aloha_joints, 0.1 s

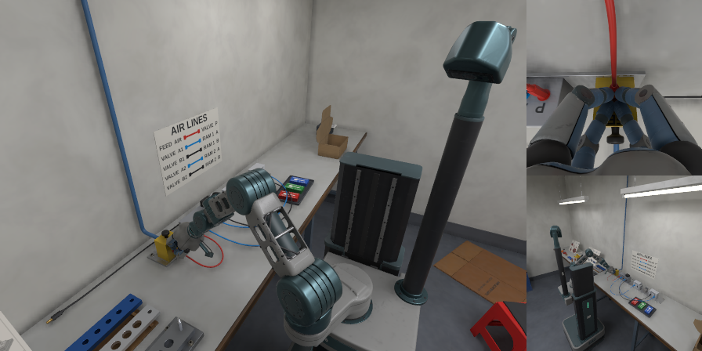R joints 19 90 42 98 -12 1 -59, 97 -623 65, 0 -66 -75, 70 -54 47, 6, tips 0 -14 160, 15 0 160, 0 11 158, -12 0 159. Torso joints 552. Base. Camera 662 89 822, -76 -45 -47, -50 87 -1
[0.334, 1.564, 0.730, 1.704, -0.210, 0.014, -1.028, 0.04, 0.000, -0.014, 0.160, 0.015, 0.000, 0.160, 0.000, 0.011, 0.158, -0.012, 0.000, 0.159, 0.552, 0.000, 0.000, 0.000]

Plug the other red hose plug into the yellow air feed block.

[0.335, 1.563, 0.731, 1.704, -0.209, 0.014, -1.028, 0.08, 0.000, -0.018, 0.160, 0.019, 0.000, 0.160, 0.000, 0.015, 0.158, -0.016, 0.000, 0.159, 0.552, 0.000, 0.000, 0.000]
